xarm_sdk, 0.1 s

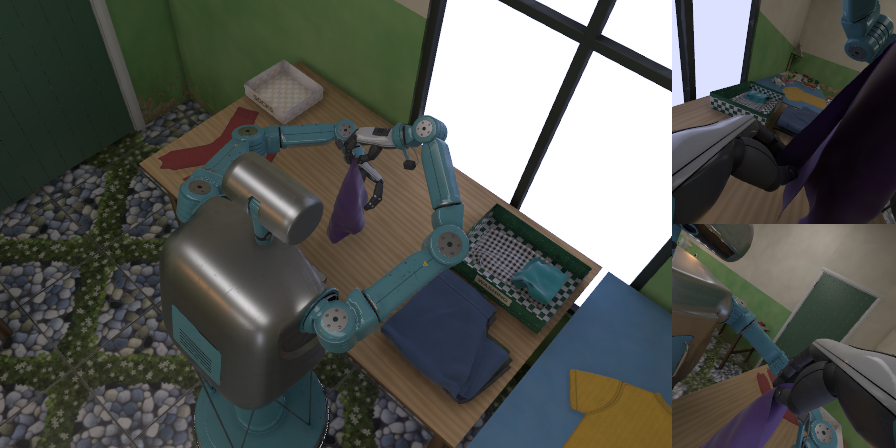R 448 42 373, -29 29 -91, -30 88 37, 0, tips 14 44 122, 21 55 124, 5 54 124. L 493 28 153, -74 -41 -53, -52 85 7, 3, tips 15 -39 124, 21 -56 125, 4 -58 125. Base. Camera -347 -609 1538, 43 38 -82, 69 -72 3
right.set_servo_cartesian([447.6, 42.0, 373.1, 157.7, -9.6, -156.9])
right.set_gripper_position(0)
right.move_thumb(13.9, 43.7, 121.7)
right.move_index(20.9, 54.7, 124.3)
right.move_middle(4.5, 53.5, 123.7)
left.set_servo_cartesian([492.8, 28.2, 153.3, 172.1, -57.7, -142.0])
left.set_gripper_position(24)
left.move_thumb(15.5, -39.0, 123.6)
left.move_index(20.9, -55.8, 125.0)
left.move_middle(4.1, -57.6, 124.9)
base.move(0.0, 0.0, 0.0)

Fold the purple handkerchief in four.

right.set_servo_cartesian([447.5, 42.0, 373.2, 157.7, -9.6, -156.9])
right.move_thumb(16.8, 56.9, 116.1)
right.move_index(20.1, 43.3, 119.4)
right.move_middle(4.7, 50.4, 122.2)
left.set_gripper_position(21)
left.move_thumb(15.5, -40.0, 123.6)
left.move_index(20.9, -53.8, 125.0)
left.move_middle(4.1, -56.6, 124.9)
base.move(0.0, -0.1, 0.0)
